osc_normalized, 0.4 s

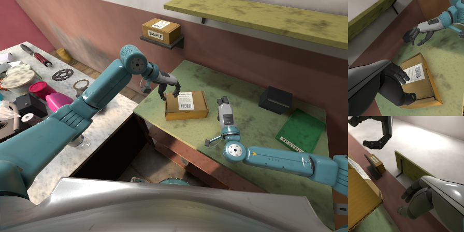R 487 -184 912, 84 -10 -54, 55 12 83, 21, tips 15 29 124, 21 64 125, 4 64 125. L 503 50 941, -2 -2 -100, -51 86 -1, 37, tips 15 -21 124, 21 -73 125, 4 -73 125. Base. Head 4 57. Camera 141 5 1340, 54 4 -84, 7 -100 0

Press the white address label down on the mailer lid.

[0.000, 0.000, 0.000, 0.000, 0.000, 0.000, 0.57, 0.000, 0.000, 0.000, 0.000, 0.000, 0.000, 0.000, 0.000, 0.000, 0.040, 0.302, 0.027, -0.051, 0.065, 0.281, 0.22, 0.000, 0.000, 0.000, 0.000, 0.000, 0.000, 0.000, 0.000, 0.000, 0.000, 0.000, 0.000, 0.000, 0.000]
